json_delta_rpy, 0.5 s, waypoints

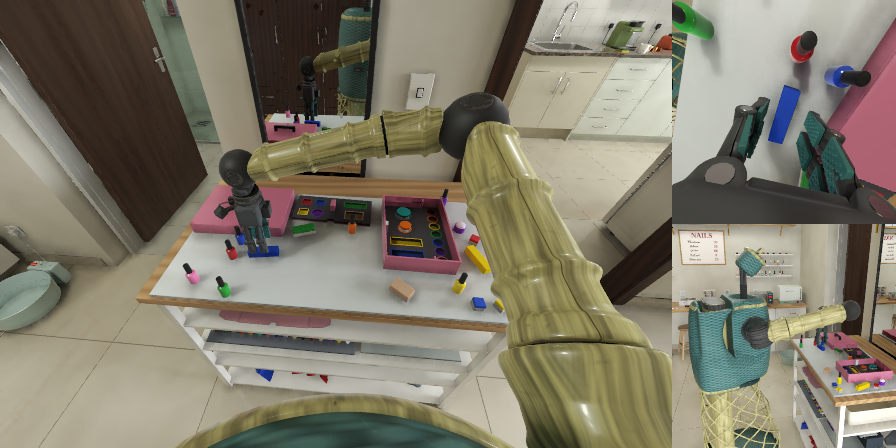R 679 143 70, -1 0 -100, 100 -5 -1, 48. Base. Head -7 43. Camera 133 -10 617, 73 -9 -68, -12 -99 0

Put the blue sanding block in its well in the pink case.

{"arm": {"position": {"x": 0.4, "y": -2.7, "z": -25.9}, "rotation": {"roll": 0.0, "pitch": 0.0, "yaw": -0.5}}}
